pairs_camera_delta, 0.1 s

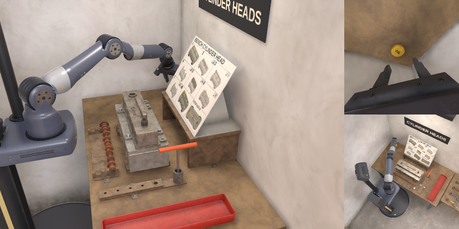R 4 -190 1814, 20 62 76, -87 -24 42, 62. Base. Camera 793, -1 -87 -49

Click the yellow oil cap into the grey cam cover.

position x=+1 y=+25 z=+14 rotation rx=+0.1 ry=+0.0 rz=-0.1
